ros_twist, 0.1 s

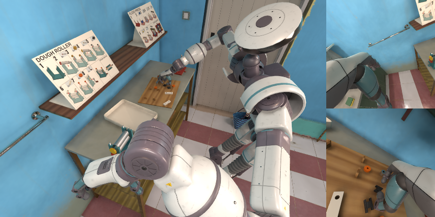R 513 -642 830, 0 0 -100, 87 -49 0, 18, tips 24 31 133, 25 85 135, 8 54 93. L 656 565 1295, 0 0 -100, -100 0 0, 119, tips 21 14 152, 30 -130 154, 6 -130 154. Base. Camera 516 785 1796, 1 -75 -67, -100 -1 0

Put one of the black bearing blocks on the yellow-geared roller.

right_twist: {linear: {x: 0.007, y: 0.001, z: -0.025}, angular: {x: 0.00, y: 0.00, z: 0.00}}
right_gripper: {position: 0.013}
right_thumb: {thumb_x: 0.000, thumb_y: 0.000, thumb_z: 0.000}
right_index: {index_x: 0.002, index_y: -0.013, index_z: 0.000}
right_middle: {middle_x: 0.000, middle_y: 0.000, middle_z: 0.000}
left_twist: {linear: {x: 0.000, y: 0.000, z: 0.000}, angular: {x: 0.00, y: 0.00, z: 0.00}}
left_gripper: {position: 0.119}
left_thumb: {thumb_x: 0.000, thumb_y: 0.000, thumb_z: 0.000}
left_index: {index_x: 0.000, index_y: 0.000, index_z: 0.000}
left_middle: {middle_x: 0.000, middle_y: 0.000, middle_z: 0.000}
cmd_vel: {linear: {x: 0.000, y: 0.000}, angular: {z: 0.00}}
